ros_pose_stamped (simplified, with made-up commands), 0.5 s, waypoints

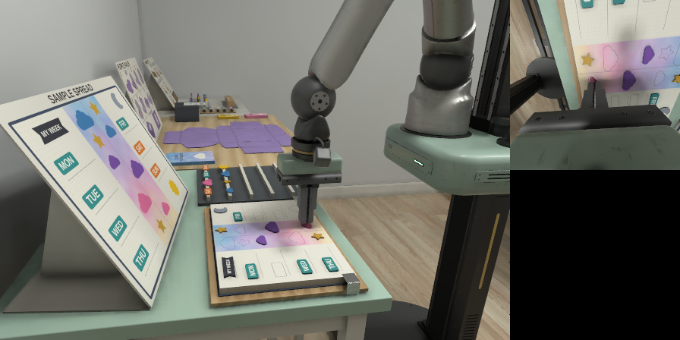R 427 234 42, 0 0 -100, 100 4 0, 3. Base. Camera 602 855 356, -11 -94 -33, -99 12 1
pose: {position: {x: 0.4272, y: 0.2337, z: 0.0422}, orientation: {x: 0.691, y: 0.722, z: -0.001, w: 0.001}}
gripper: {position: 0.0027}
base: {forward: 0.0000, left: 0.0000, turn_left: 0.000}

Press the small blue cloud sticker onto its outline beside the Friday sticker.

pose: {position: {x: 0.5429, y: 0.0761, z: 0.0616}, orientation: {x: 0.691, y: 0.723, z: 0.000, w: 0.000}}
gripper: {position: 0.0260}
